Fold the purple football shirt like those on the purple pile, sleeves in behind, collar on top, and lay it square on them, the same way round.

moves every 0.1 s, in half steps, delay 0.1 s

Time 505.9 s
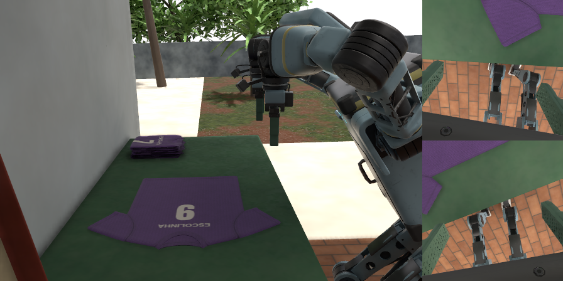C516 R538572564500600500516500599110e568531634 L537572492500600500515500599110e566515420

hold
R489498518500502500500
R474494545501504501500
R464490565501506504500
R463490569501504504500
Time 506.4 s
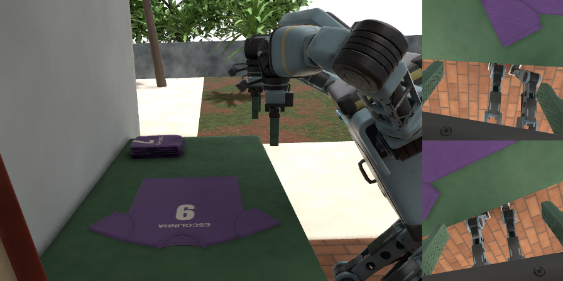C516 R534571570499600500518500598110e569532637 L537572492500600500515500599110e566515420

R461490567501504504500
R461490567503506503500
R461490567501506504500e517502522
R461490567501506504500e517498519
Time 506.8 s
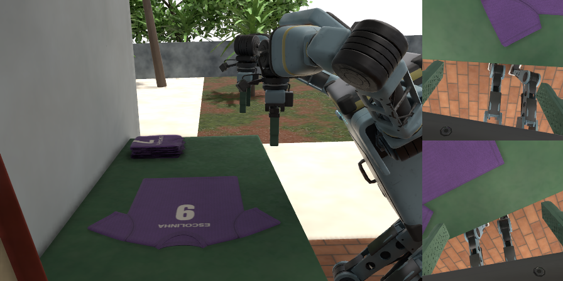C516 R526569584496600501522500598110e573534643 L537572492500600500515500599110e566515420

R461488567501506504500
R461488567503506503500
R461490567503506503500
R461490567501504504500
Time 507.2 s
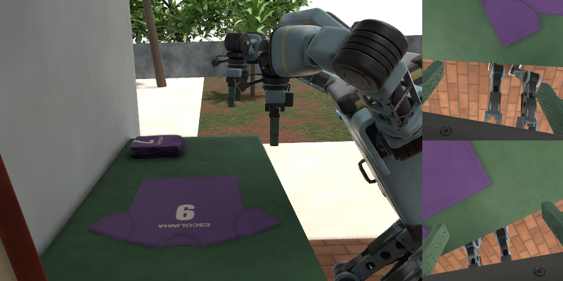C516 R517566599494600502526500597110e576535647 L537572492500600500515500599110e566515420

R460490569501504504500
R461490567501506504500
R460490566501506504500
R460490566503506506500
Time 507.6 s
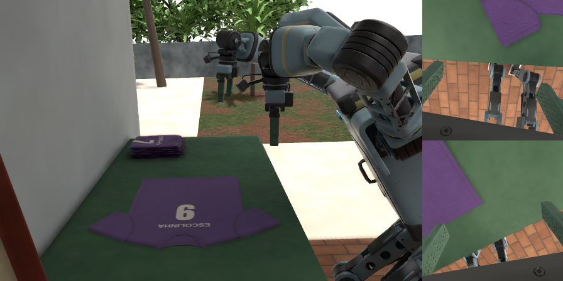C516 R509564613491600503530500595110e577536649 L537572492500600500515500599110e566515420

R461490567504506504500
R461488567503506503500
R461488567501506504500
R461490567501506504500
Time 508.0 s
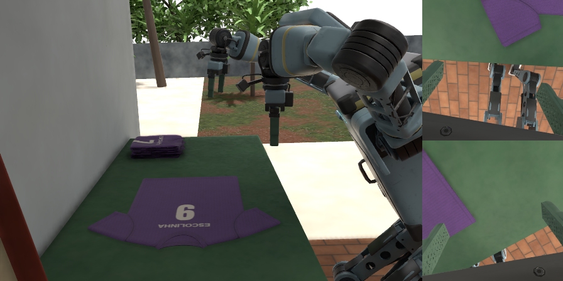C516 R500562628488599504534500594110e575536648 L537572492500600500515500599110e566515420

R461490567501504504500
R460490566501504504500
R461490562501506504500
R466492555503506503500
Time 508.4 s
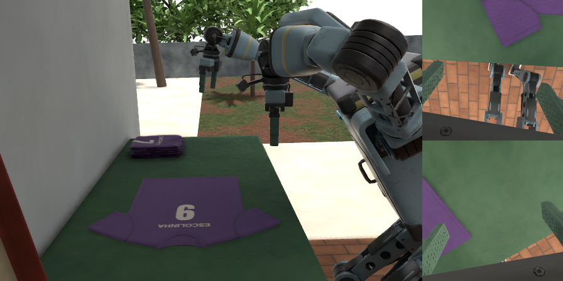C516 R491559642486599505537501593110e571535643 L537572492500600500515500599110e566515420

R471492548503504503500
R481494530503502503500
hold
hold
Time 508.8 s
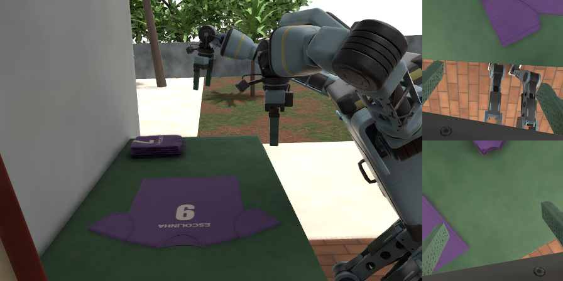C516 R487558650485599506539500592110e565534632 L537572492500600500515500599110e566515420

hold
R499500501
L499500499
L499500496
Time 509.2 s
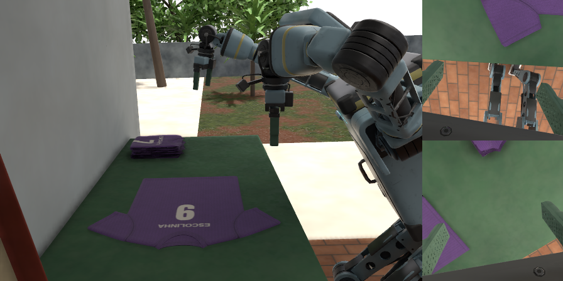C516 R486558651484599507540500592110e565534632 L537572492500600500515500599110e566515420

L495498491501498501500
L492496485e512500489
L491494478500496503500e518498487
L490494474500494503500e521498484
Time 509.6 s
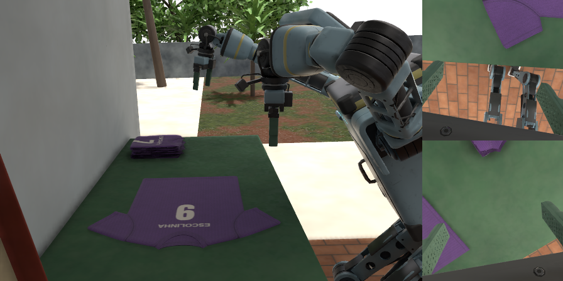C516 R486558651484599507540500592110e565534632 L536571490499600501514500599110e568516419

L487494468501494504500e524502479
L485494462504496504500e527506476
L485492457504494504500e531508472
L485492454504494504500e533510471
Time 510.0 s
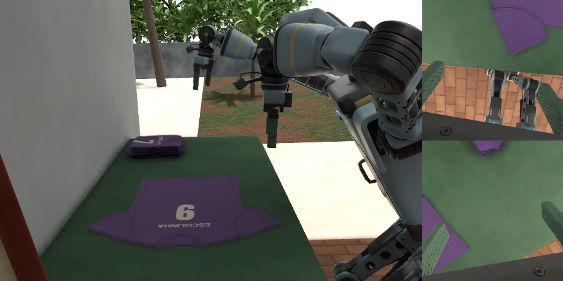C516 R486558651484599507540500592110e565534632 L533570482496600502510498599110e573516414

L485494451504494504500e534512469
L486496445506494503500e537516466
L487496441507492505500e540520467
L490498441507494505500e540526464
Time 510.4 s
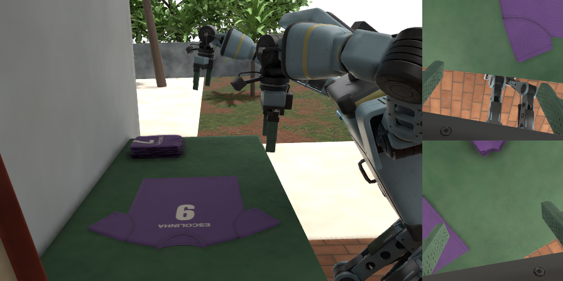C516 R486558651484599507540500592110e565534632 L530569471493600506505494600110e580519407

L490502441508496503500e537532464
L492508443511496503500e537538464
L493512444511496503500e537542464
L496518447513500502500e533546468
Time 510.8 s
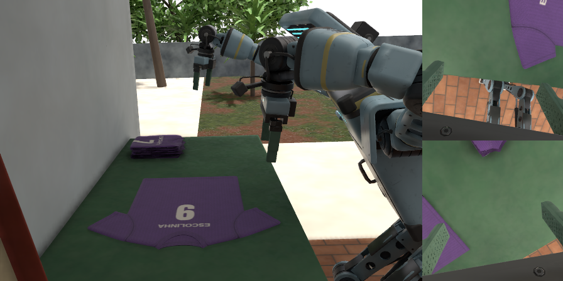C516 R486558651484599507540500592110e565534632 L528569460490599512502488599110e589526399

L495522453513502502500e528552469
L496528460515504502500e523558471
L496532469515508502500e517562474
L495536477515510502500e511562479
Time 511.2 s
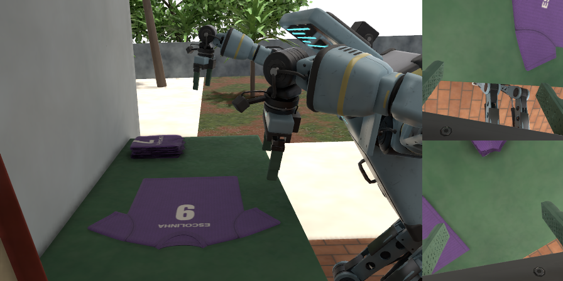C516 R486558651484598507540500592110e565534632 L528574449488597522504478597110e595538392

L494540487515512502500e502564485
L490542498515516502500e494568487
L490544509515520502500e485566492
L489544518514524504500e473564497
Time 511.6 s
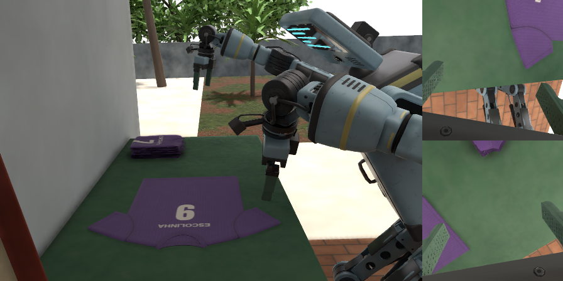C516 R486558651484598507540500592110e565534632 L526583446490593537515465592110e596552389

L487542528511528503500
L485538537510530505500e459560508
L485538546508534506500e454548512
L485532552508536509500e455540516
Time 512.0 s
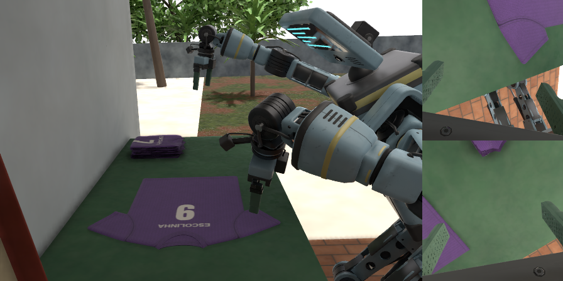C516 R486558651484598507540500592110e565534632 L523592453496589546535458584110e589566389

L486528559504540510500e447540521
L487526560501540510500e441526527
L487522563499540511500e440518530
L488516562498540513500e439510534
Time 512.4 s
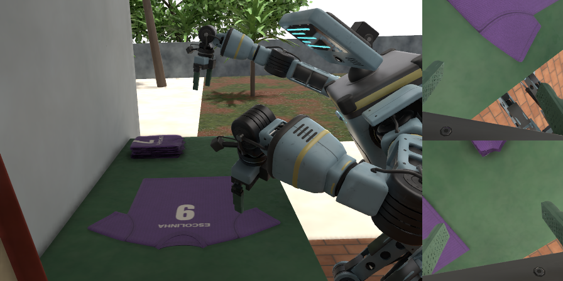C516 R486558651484599507540500592110e565534632 L520599466504588548561459568110e577573394

L491512562495542512500e440502535
L491510559494542514500e441496537
L493508558492540515500e446488535
L496508552491538514500e448482538
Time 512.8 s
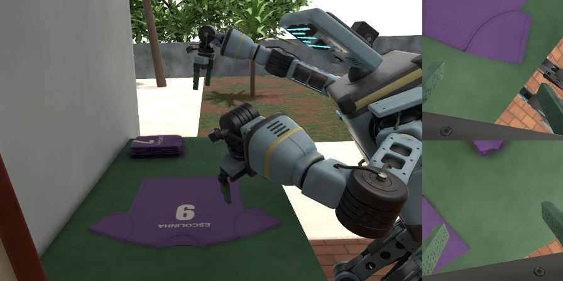C516 R486558651484599507540500592110e565534632 L518601479510590542583469547110e564574401

L495504548488538514500e451476539
L495502542487536512500e454470539
L495502537485534513500e460466536
L496500531485532513500e466468534
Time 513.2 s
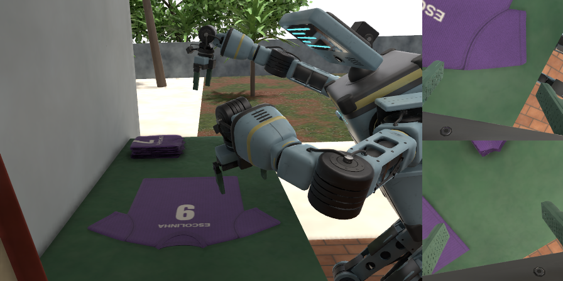C516 R486558651484599507540500592110e565534632 L517602489511594531595480525110e554570409

L494500527485530513500e470468532
L493500522484528512500e473466533
L493496517485524511500e477464531
L494498514485522511500e482464527
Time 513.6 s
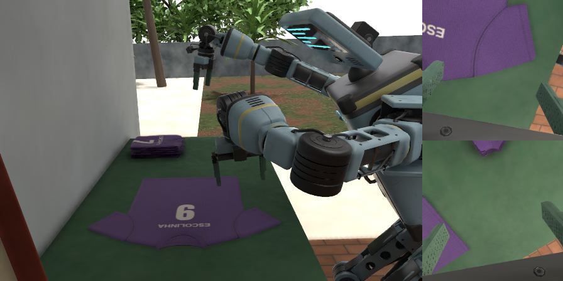C516 R486558651484598507540500592110e565534632 L515602494508598517600491504110e547562417

L492498510487520509500e485468525
L493496507488516508500e486474521
L494496505488514508500e492472518
L496496504490512507500e492476518
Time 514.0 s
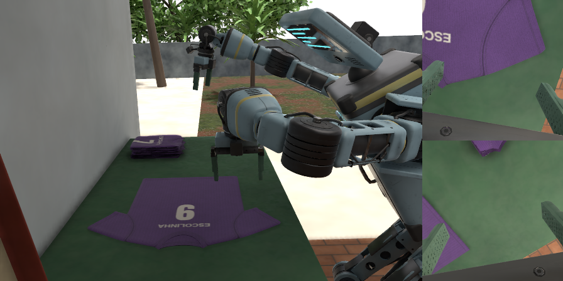C516 R486558651484599507540500592110e565534632 L514602496504600508600497492110e544556422

L497496503491510505500
L497498500494508503500e497484511
L497500500496506501500
hold
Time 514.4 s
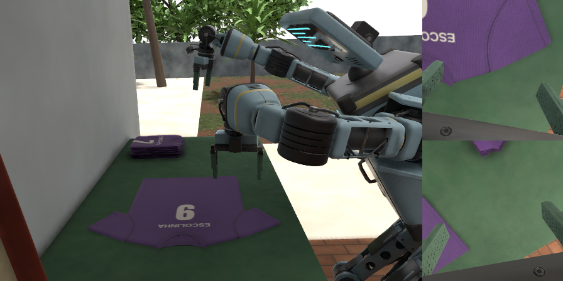C516 R486558651484599507540500592110e565534632 L513601496500600501599500484110e542551425

L500500500499500501500
hold
hold
R501502499500502500497
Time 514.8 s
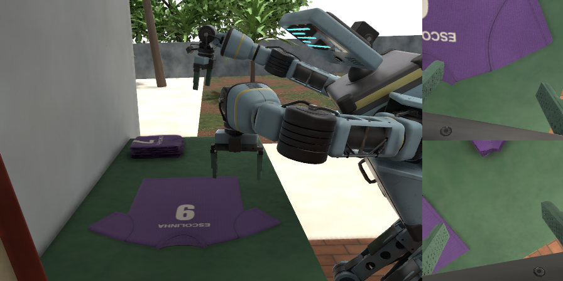C516 R486558651484598507540500592110e565534632 L513601496500600500599500484110e542551426

R508508490500508500500
R516516482499514499496
R522522477497518500500
R524524473496520498496
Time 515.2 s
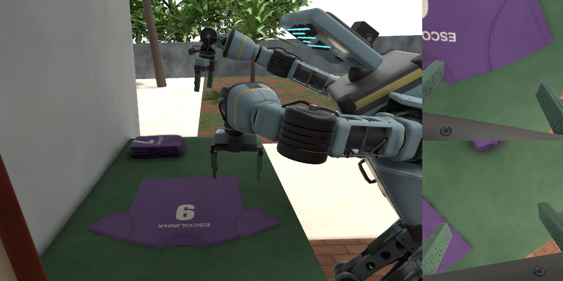C516 R489560648485599508546500589103e568535637 L513601496500600500599500484110e542551426

R524524470496522498500e527506535
R527526467497524497495
R530526468497526497500
R531530466496526498495
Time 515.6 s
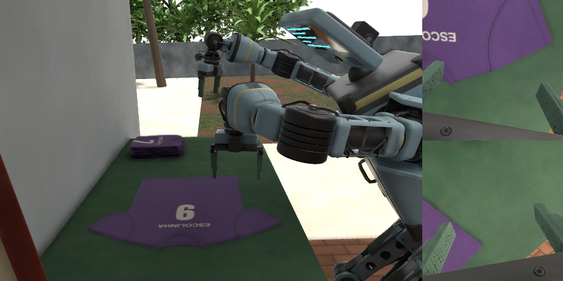C516 R493565643487599508559501581094e573537646 L513601496500600500599500484110e542550426

R530530465496526498500
R530532462496528498494
R532532461496530498500
R535534461496530498495
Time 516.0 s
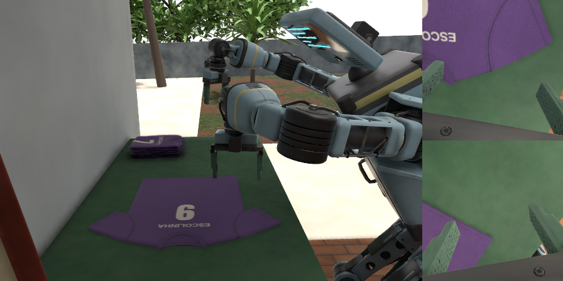C516 R501572634490599508575503566083e577540651 L513601496500600500599500484110e542551426

R535534461494530497500
R533534459494530497494
R533532459497530497500
R533534459497530497495
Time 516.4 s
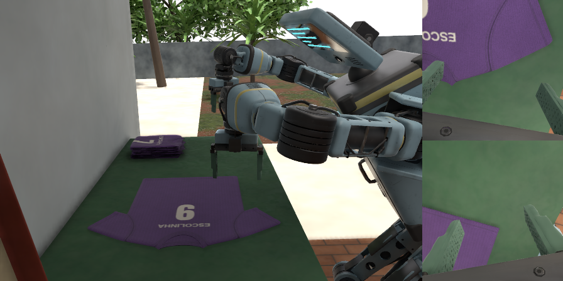C516 R508579626493600506587503550072e580542655 L513601497500600500599500484110e542551426

R535534461496530498500
R533534462496530498495
R532532461496530498500e505506506
R532530461496528498495e504504504
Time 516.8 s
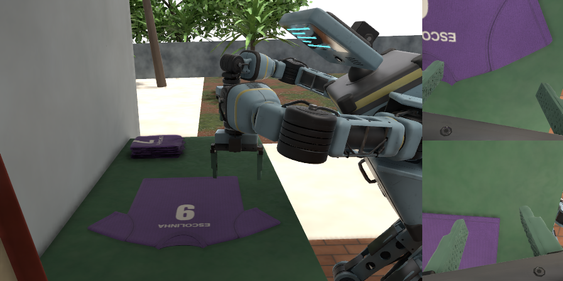C516 R516587617496600505596503526062e581545657 L513601497500600500599500484110e542551426

R532530463496526498500e504504504
R530530465496526498496
R529528466496526498500 L500500500
R527526467497524497496
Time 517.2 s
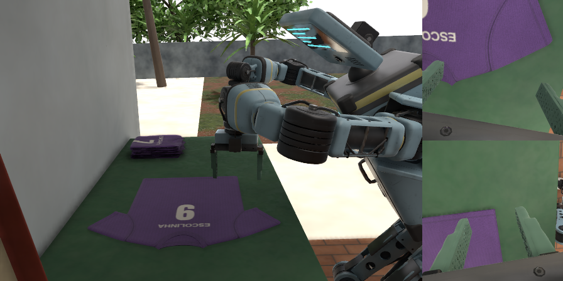C516 R522594609497600503600502506053e582546658 L513601497500600500599500484110e542551426

R526526469497522497500
R521524470496522498497
R520520474497520500500
R520518477497516500500
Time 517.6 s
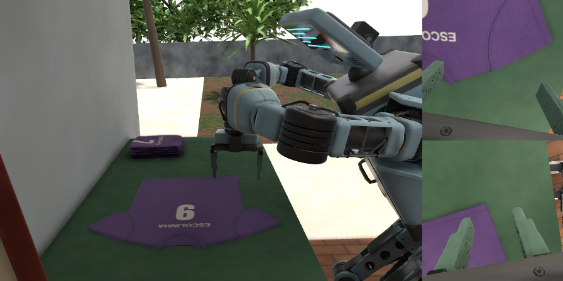C516 R528599602499600501599501489046e582548658 L513601496500600500599500484110e542551426

R512512486499510499500
hold
R500500500
hold
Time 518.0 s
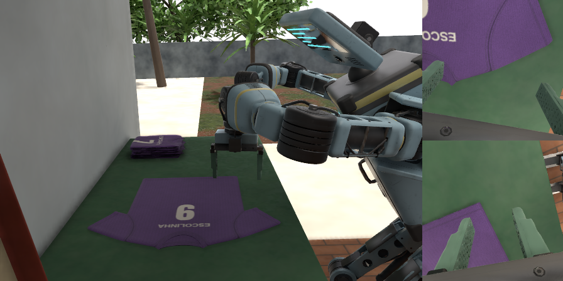C516 R530601600500600500599500483046e581549658 L513601496500600500599500484110e542551426

B501500501
B509497511
B523494529
B537491545
B544489552
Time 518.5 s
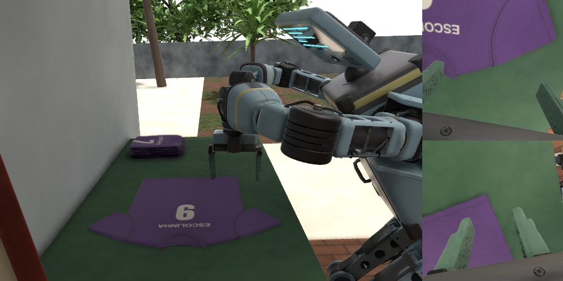C516 R525600597499600500599501487046e573549658 L511600493499600500599501487110e542550424

B539490546
B526493532
hold
hold
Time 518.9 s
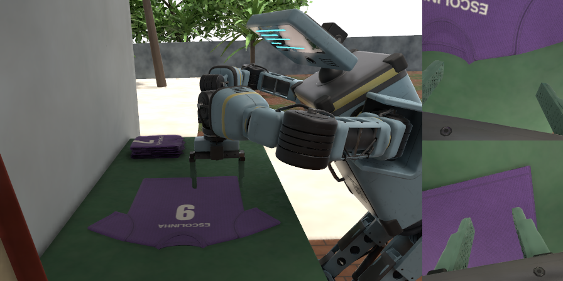C516 R498601588501600500600499501046e541549654 L499601483500600500600500501110e542551418

hold
hold
hold
hold
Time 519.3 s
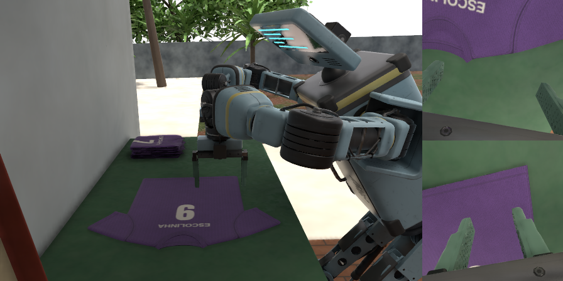C516 R500601588500600500600500500046e541549654 L501601483500600500600500501110e542551418

hold
R501514501 L500514500500500500493
R499530501 L497530500500500500484
R499540501 L497540500
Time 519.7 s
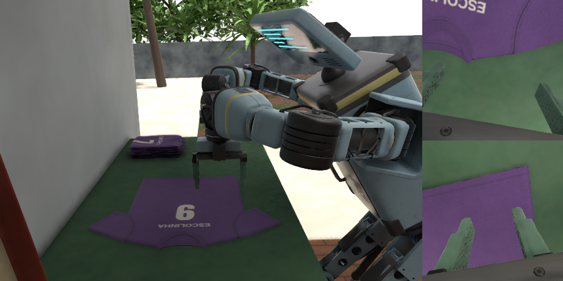C516 R500603588500600500600500500046e541549654 L501603483500600500600500501100e542551418

R500544503 L497542500500500500489
R500548503 L499548499
R500550503 L497550500500500500489
R498552504 L497552500
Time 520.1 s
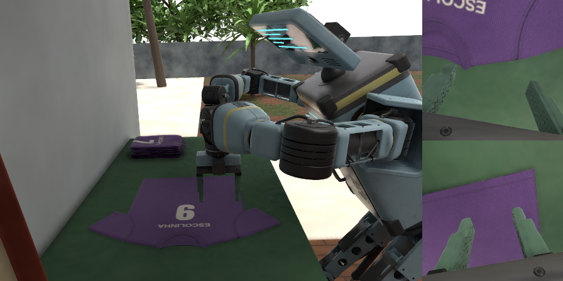C516 R500613588500600500600500500046e541553654 L500613483500600500600500501076e541556418

R498552504 L497552500500500500490e499518499
R500552503 L497552500e499516499
R500550503e497516500 L496550501500500500491e496520504
R500550503 L497550500e496522504
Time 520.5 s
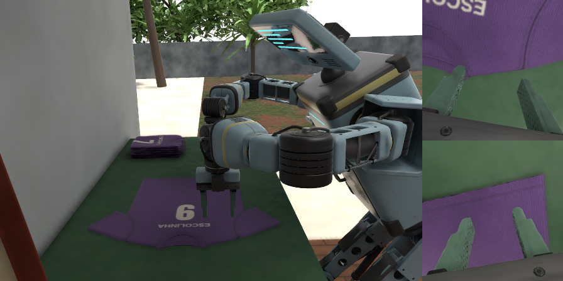C516 R500624589500600500600500500046e540559655 L500624482500600500600500500055e540560418

R497544503 L497544500501500501493
R500542503 L499542501
R499534501 L499534501
R500520500 L500518500
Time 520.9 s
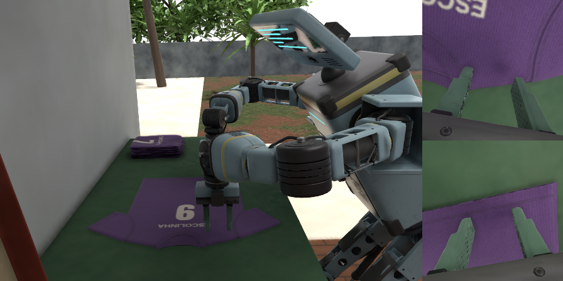C516 R500632590500600500600500500046e540562654 L499632482500600500600500500046e540565418

L500506500
L500500500
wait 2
R500502500 L500502500
R500504500 L500504500
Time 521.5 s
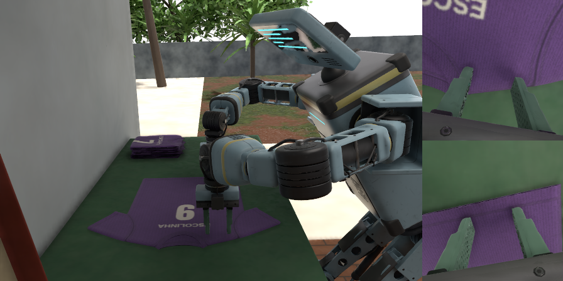C516 R500635590500600500600500500046e539564654 L499635483500600500600500500046e540566419

R500506500 L500506500
R500508500 L500508500
R500508500 L500508500
R500506500 L500506500
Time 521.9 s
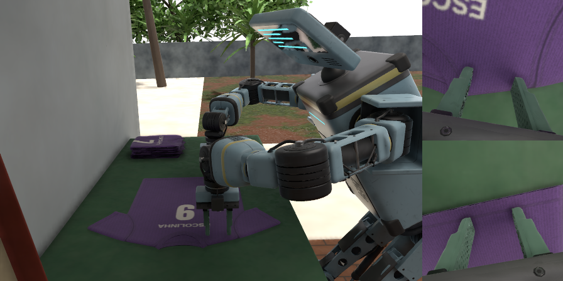C516 R500636590500600500600500500046e539564654 L499636482500600500600500500046e540566419

R500506500 L500506500
R500506500 L500506500
R500508500 L500506500
R500508500 L500506500
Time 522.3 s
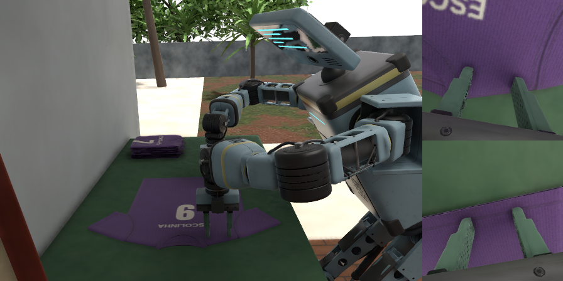C516 R499637590500600500600500500046e539565654 L499637482500600500600500500046e539567419

L500508500
L499508501
L499506501
L500508500
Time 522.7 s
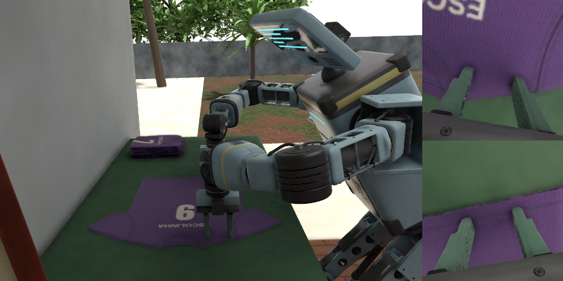C516 R499637590500600500600500500046e539565654 L499639483500600500600500500046e539568419

hold
hold
R500506500500500500493 L499508499500500497492
L499506499
L500506500500500500500
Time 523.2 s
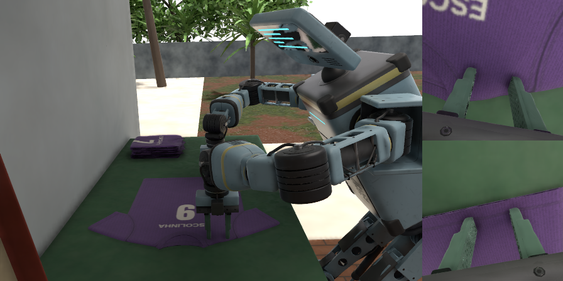C516 R499637589499600500600501500039e539565654 L499639483500600500600500500038e539568419

L501506499500500500503
R501506501501500499496 L501508499500500500497
hold
L500506500
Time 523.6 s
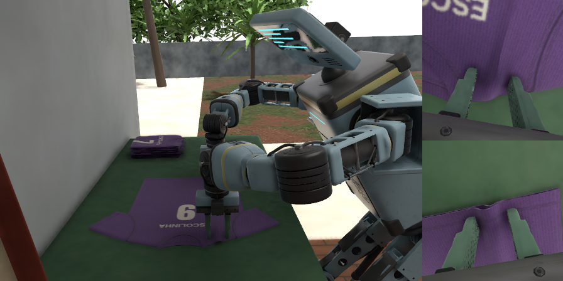C516 R500637589500600500600500501035e539565654 L499639483499600500600501500036e539568419

hold
R500508500499500499495 L501506499499500499494
hold
R501506501
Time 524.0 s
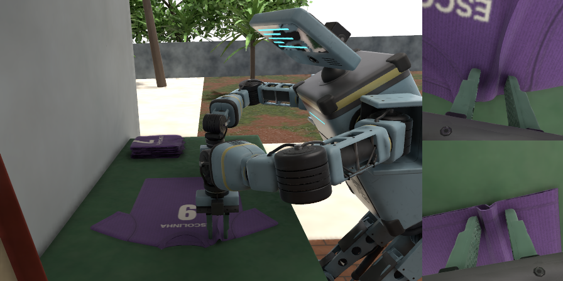C516 R499637589500600500600500500031e539565654 L499639483500600500600500500030e539568419

L500508500
R500506503500500500495 L500508500500500500497
L501506499500500500497
hold
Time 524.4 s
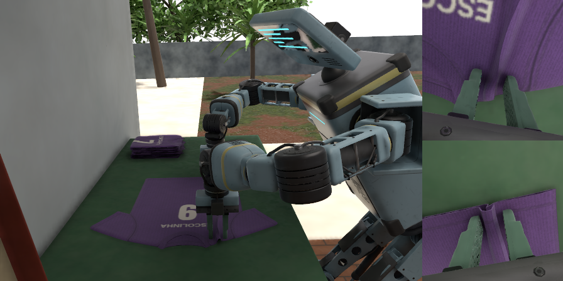C516 R499637589499600499600501501026e539565654 L499639483499600500600501500027e539568419

R500506500501500499500
R501506501501500499496 L501508499500500497494
hold
L501506499499500499500
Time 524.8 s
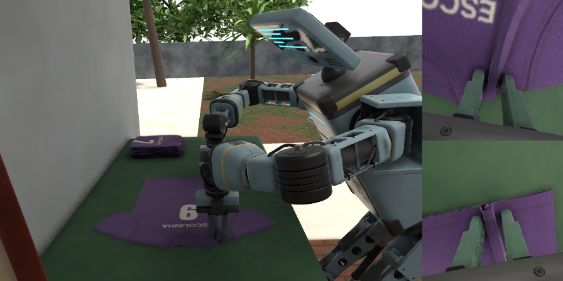C516 R499637589500600500600500501022e539565654 L499639483500600500600500501021e539568419

hold
R501508501500500500494 L500508500500500500496
hold
R501506501
